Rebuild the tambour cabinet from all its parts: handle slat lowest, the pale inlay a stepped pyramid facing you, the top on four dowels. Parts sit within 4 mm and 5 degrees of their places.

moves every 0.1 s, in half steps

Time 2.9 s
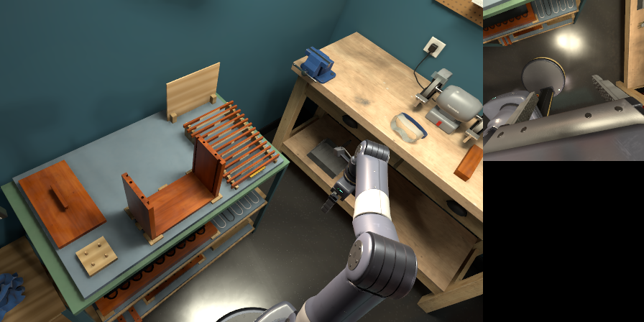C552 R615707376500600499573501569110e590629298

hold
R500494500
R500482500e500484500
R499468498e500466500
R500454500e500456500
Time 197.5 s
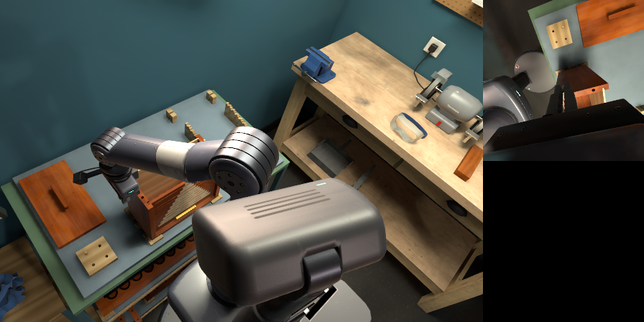C552 R461707363500600499433501575007e525606330

R544514541
R533514531
R525516524
R517520516
R511522510
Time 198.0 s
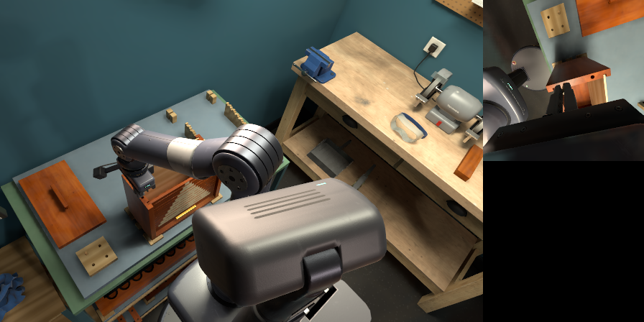C552 R467711369501600500433500575007e526606331

R504516505
R503506501
hold
hold
R501504502
R501510502
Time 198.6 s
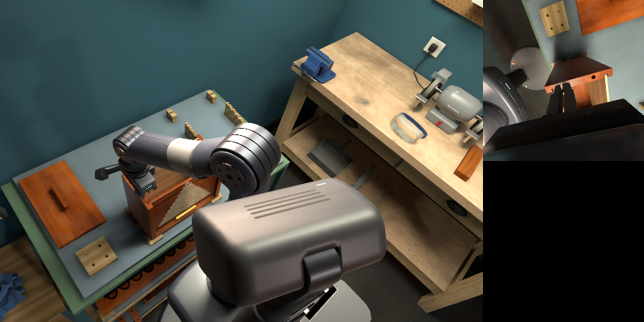C552 R468713370500600500433500575007e525606332

R501512502
R502510499
R502506499
hold
hold
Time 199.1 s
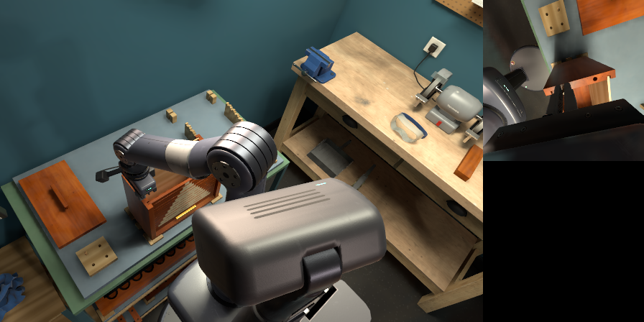C552 R468715370501600500433500575007e524607333

hold
R501504502
R501510502
R502514499
R502512499
R502508499
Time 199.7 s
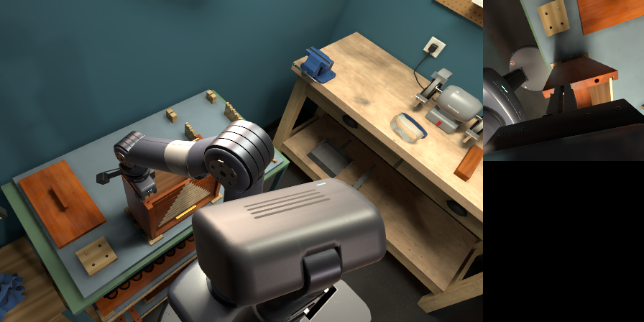C552 R468718370500600500433500575007e522607334

hold
hold
hold
R503500501500500500511
hold
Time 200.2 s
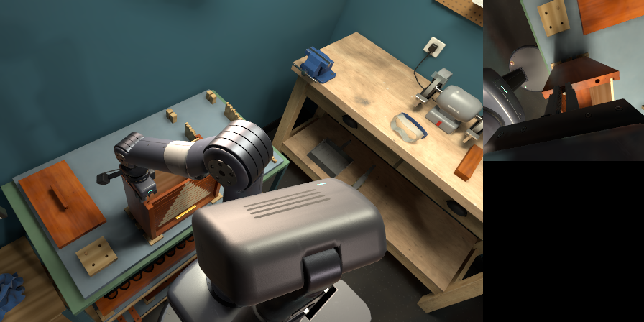C552 R468718370501600500433500575015e522607334

hold
hold
R500488500
R499468498
R486458489
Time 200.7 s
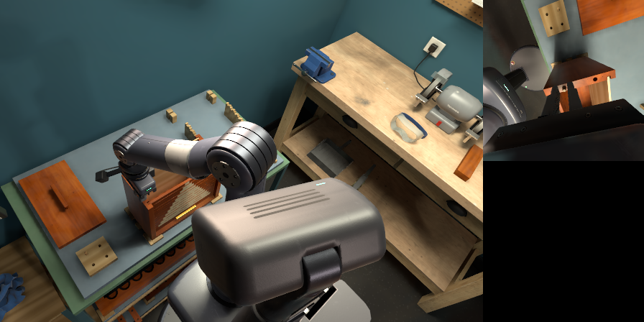C552 R467714369500600500433500575018e524607333

R462462476
R435474462
R419490452
R412502445
R410508446
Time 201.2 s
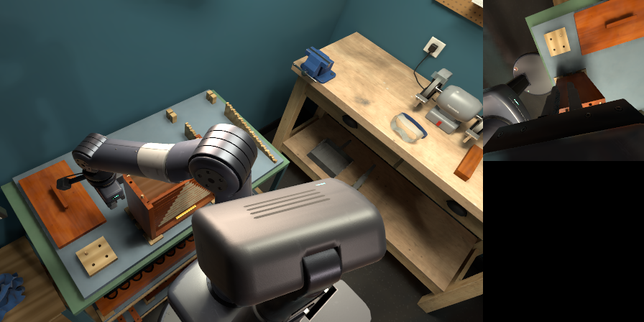C552 R447710358501600501433500575018e516608332

R412520447
R416536449
R426556456
R441572464
R456588472
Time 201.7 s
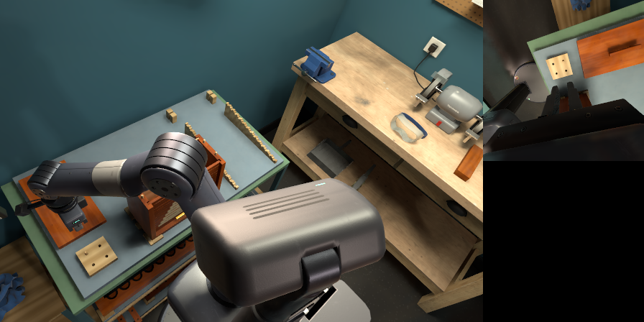C552 R427724346501600501433500575018e496617331

R473598484
R488604493
R496606497
R500604500
R503602501
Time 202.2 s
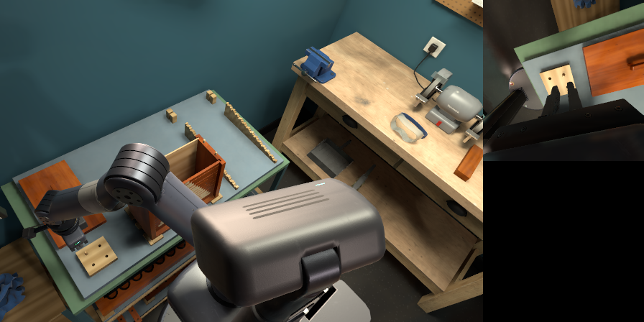C552 R424753344501600500433501575018e479629333

R503588501
R503564501
R503538501
R503514501
hold
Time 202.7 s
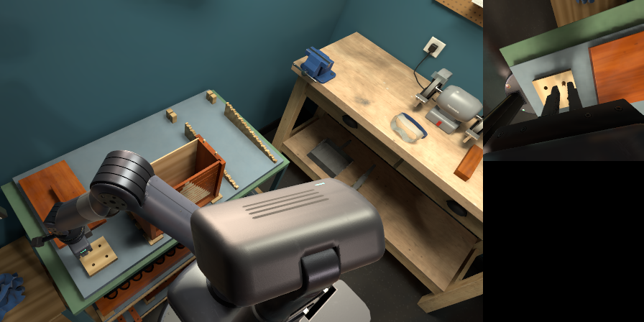C552 R424765344501600500433500575018e471638335

R503498501
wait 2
R502512499
R502526499
R502532499
R503528501
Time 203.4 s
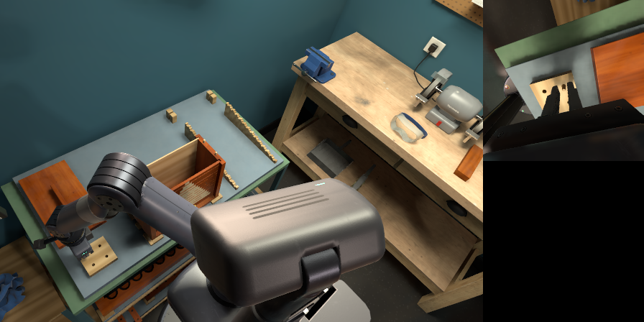C552 R424770344501600500433500575018e469641335

R503516501
hold
hold
R502498499498502501482
hold
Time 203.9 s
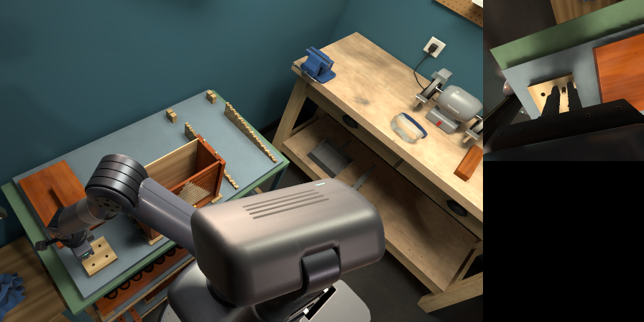C552 R424772344501600500434500575013e468643336

R503498501500500500500
hold
hold
hold
R502476499
R502452499
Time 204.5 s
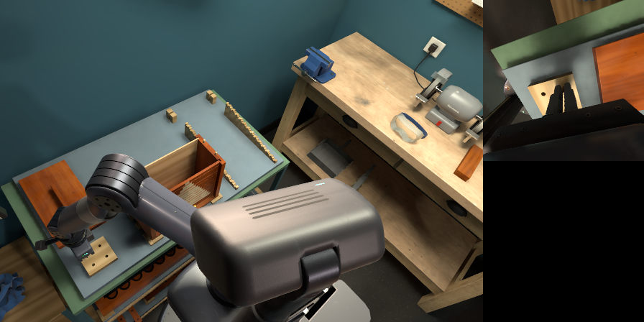C552 R424771344501600500434501575007e469642335

R503430501
R503418501
R503404501
R502398499
R503392501
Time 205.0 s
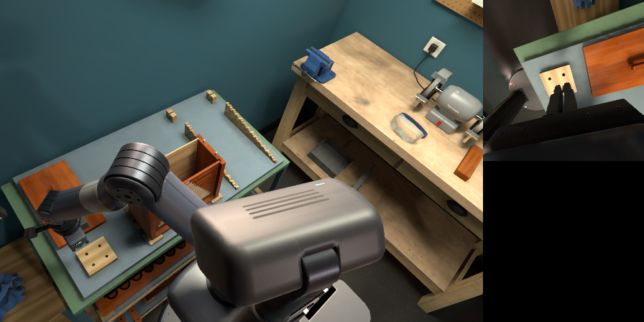C552 R424748344500600500434500575007e481628333

R503392501
R507392505
R513394514
R523400525
R531406536
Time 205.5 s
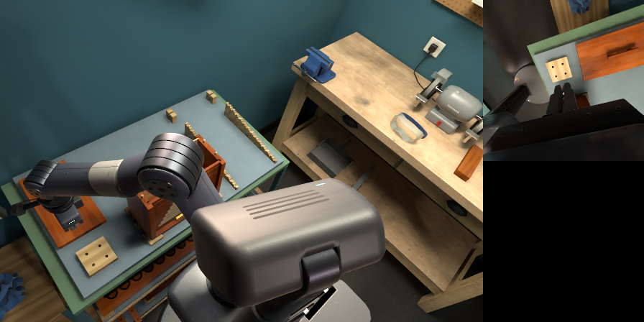C552 R427719347500600500434500575007e496617331

R545422552
R557440564
R567464575
R569482580
R569498580
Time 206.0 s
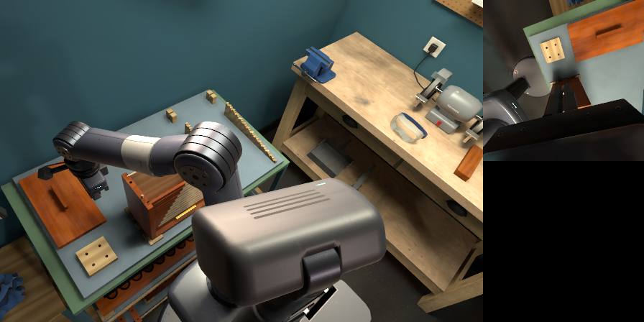C552 R442706364500600499434501575007e511610335

R567506579
R554510563
R542512546
R529514533
R523516525
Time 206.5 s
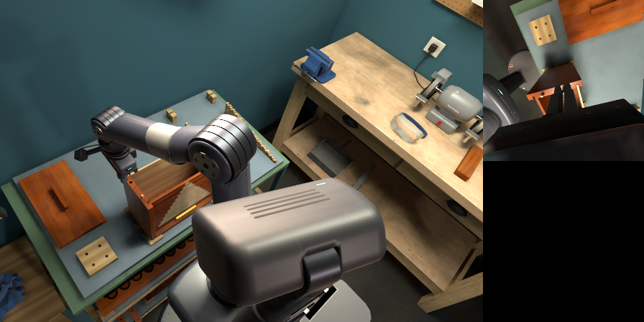C552 R455708379500600499434501575007e516609338

R517520516
R510522511
R504514505
R503504501
hold
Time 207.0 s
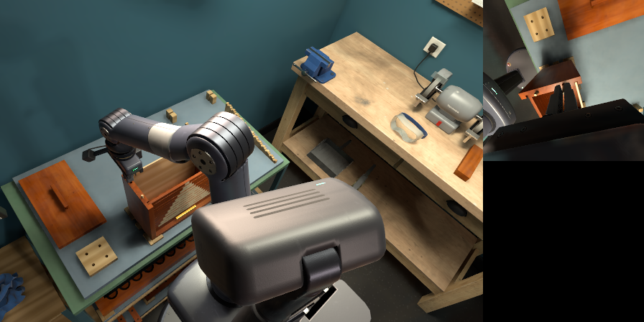C552 R457713382501600500434501575007e515610340

hold
R502504499
R502510499
R502512499
R502510499
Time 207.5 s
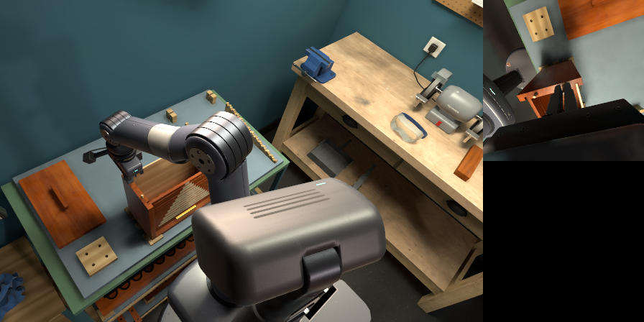C552 R457715382500600500434501575007e514610341

hold
hold
hold
R503506501
R503512501
R503514501
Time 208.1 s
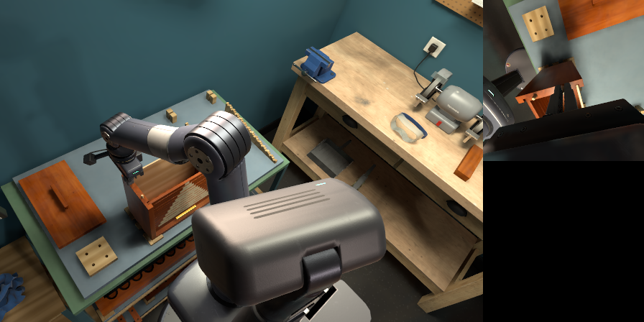C552 R457716382500600500434501575007e513611341

R502512499
hold
hold
hold
R503500501500500500511
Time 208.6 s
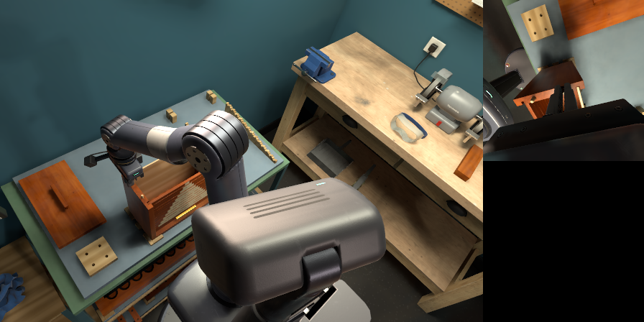C552 R457718382501600500434501575007e513611342

hold
hold
hold
R500490500
R500474500
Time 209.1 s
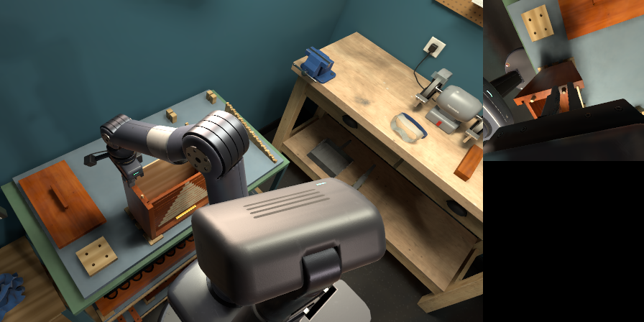C552 R457717382501600500434501575018e513611342

R497468499500496500516
R491472500500490500500
R476480500500484500500
R461486501500474500500
R452494501500468500500
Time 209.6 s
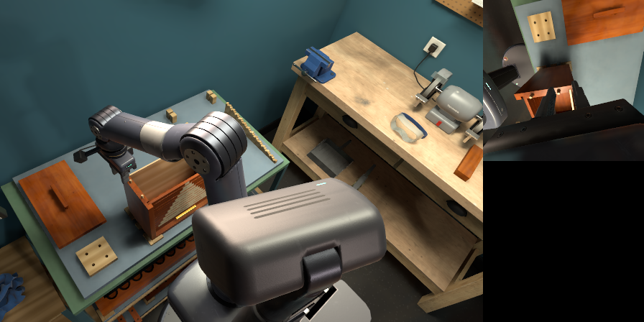C552 R450711382501600500423501563034e512611341

R446504504500464500500
R446510504500464500500
R445512502499464503500
R445512500499464503500
R445512502500464500500
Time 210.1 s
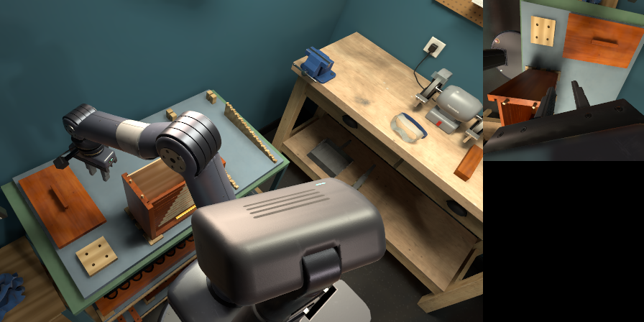C552 R435714383501600499406501534034e501617345

R445512502500464500500
R444512503501464502500
R444512503501464502500
R445512502500464500500
R447514501500464500500
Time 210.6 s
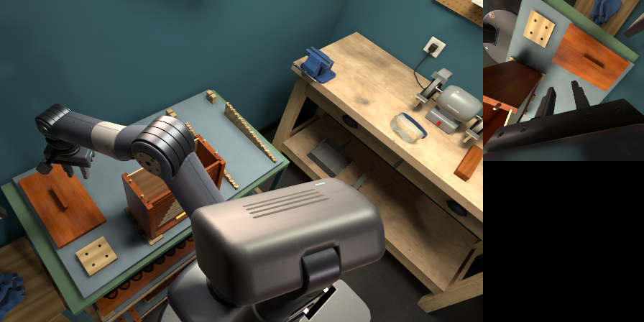C552 R419718384501600500400501500034e489626348

R450520502501464502500
R453528503501464502500
R455536504500466500500
R458546505498466501500
R462556505499464503500
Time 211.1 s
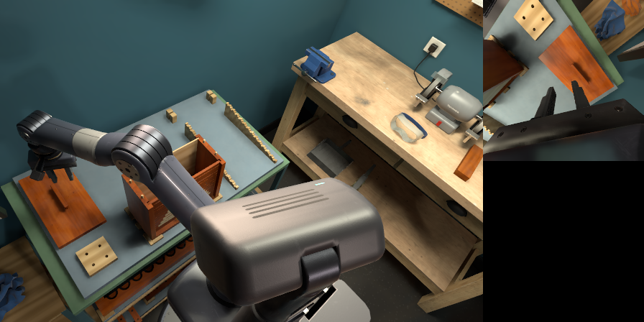C552 R406728385501600499406501467034e477637351

R467566505501464502500
R469574504501464502500
R471576505501466502500
R474574506501468502500
R480560505500474500500
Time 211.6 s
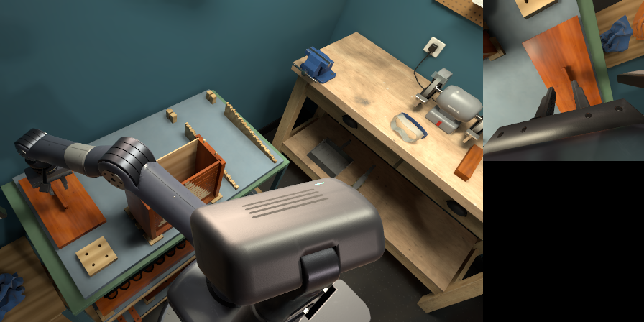C552 R397748386501600500421501439034e467653355

R486540502500482500500
R494520501501488502500
R500508500
hold
R503498501
hold
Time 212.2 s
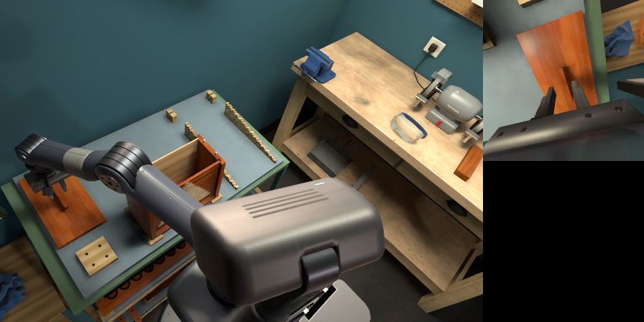C552 R395752387501600500425500433034e465658355

R498504505500500500494
R491516513
R484528521
R482538522
R486540518
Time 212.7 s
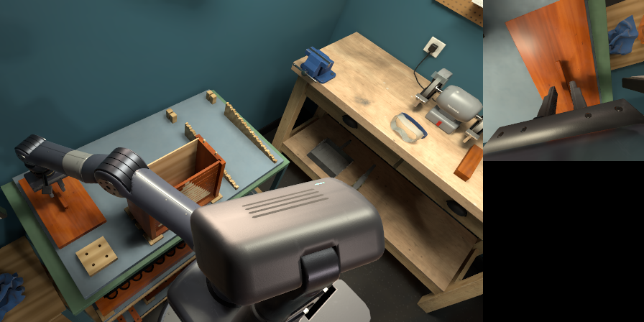C552 R392759391501600500425501433028e462667358

R494534510
R499522503
hold
R502500499
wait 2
R503512501
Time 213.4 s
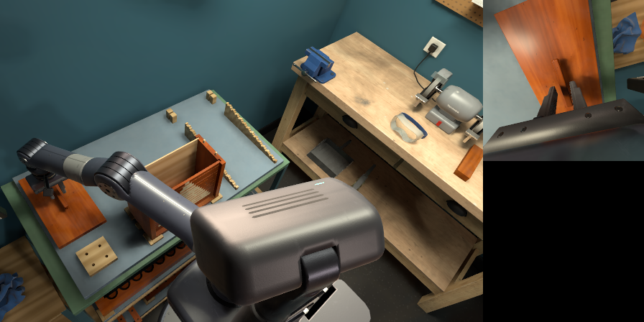C552 R391764392501600500425501433028e461672359

R503524501
R504528500
R504520498
R502512499
hold
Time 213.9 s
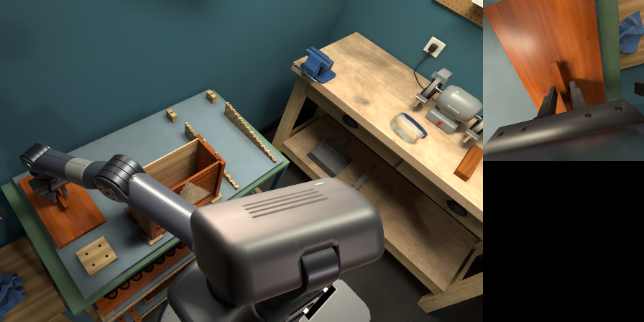C552 R391770392501600500425501433028e460676359

hold
R503496501498502501472
hold
R503498501500500500500
hold
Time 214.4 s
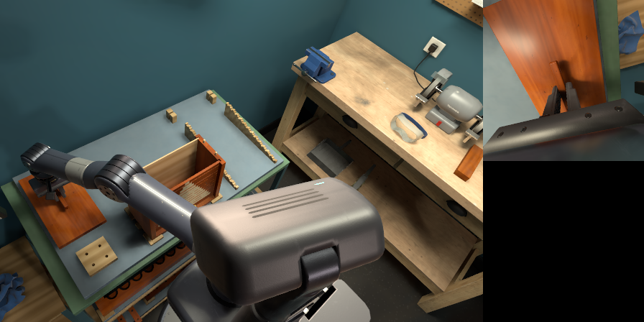C552 R391770392501600499425500434014e460677359

hold
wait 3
R504476498
R504450500500502500500
R505424502501506502500
R512410503500512500500
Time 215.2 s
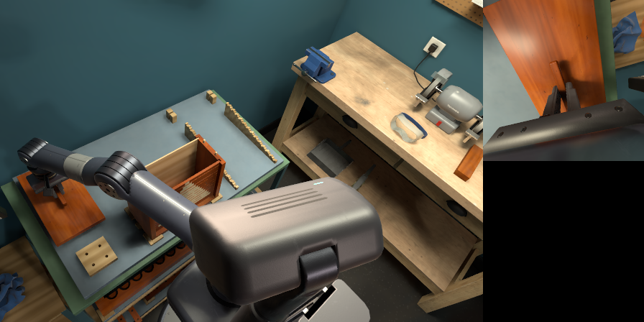C552 R391762392501600499424500435014e461671359

R519396502500518500500
R523388502500520500500
R524384504500522500500
R524386504500524500500
R524386504501524502500
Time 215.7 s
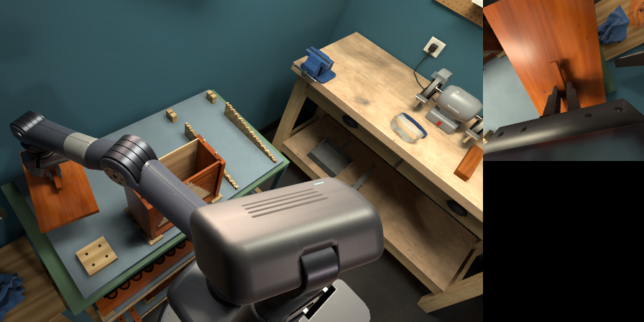C552 R397734393501600499412501452014e469652357

R526386503500522500500
R529388504500524500500
R531390505500526500500
R547400506500530500500
R565414507501532502500
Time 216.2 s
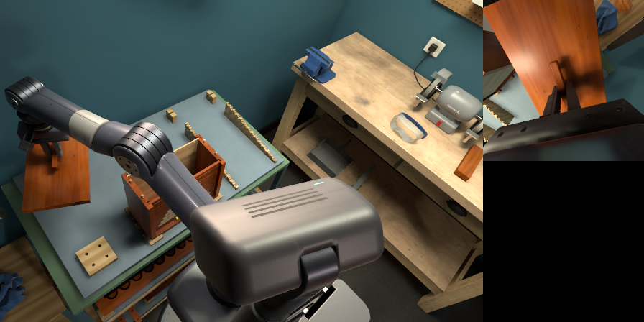C552 R405705394501600499403501475014e479638355

R581438508501534502500
R592458507500536500500
R600480510499538498500
R604490510500538500500
R606496509500536500500
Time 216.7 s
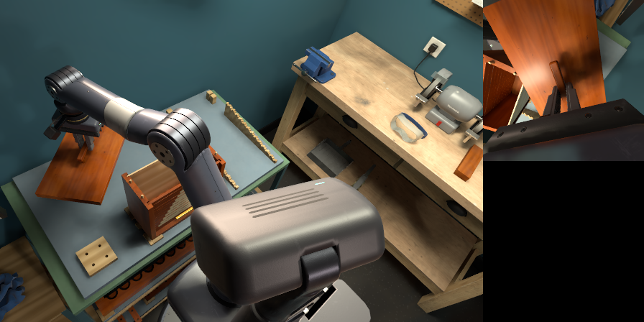C552 R430697396500600500401500510014e498620350

R607496506500536500500
R608498508497538499500
R606498509497536499500
R606498509500536500500
R608496508502536499500
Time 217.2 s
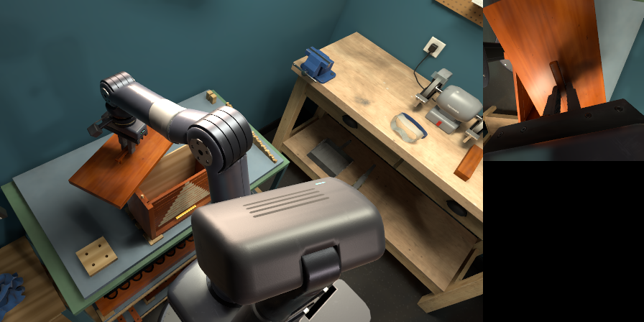C552 R458698398499600499410500544014e516611344

R608496508499536498500
R604498508499536498500
R592502507500532500500
R579504507500526500500
R558508505499520498500
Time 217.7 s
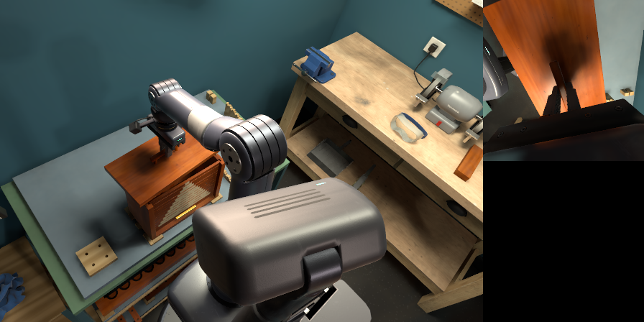C552 R484700399499600499429500570014e529606338

R539512503501514497500
R523520502
R512522501500502500500
R504512500
hold
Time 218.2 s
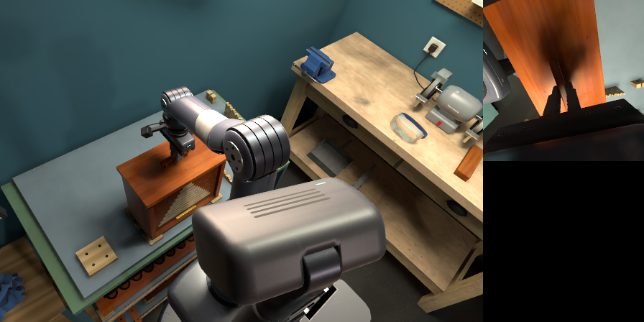C552 R490705400500600499434501575014e530606338

hold
R500502500
R498508501
R500510500
R502506499
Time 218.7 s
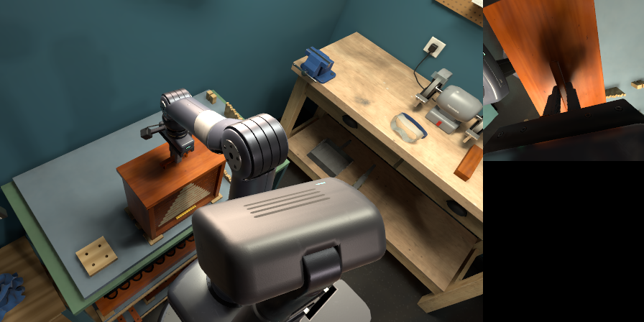C552 R489707400500600499434501575014e529607339

R502502499
hold
hold
hold
R502500499
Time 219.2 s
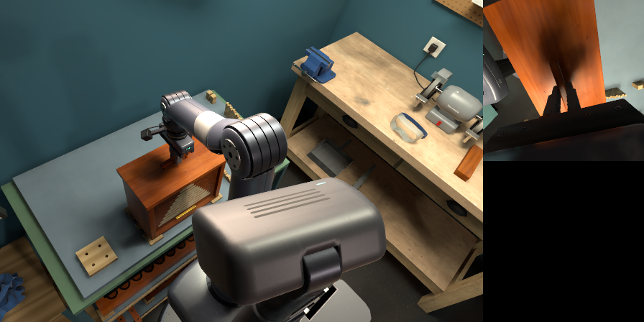C552 R489708400500600499434501575014e529607340

R502504499
R502506499
R502504499
hold
R502498499
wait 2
R502502499500500500520
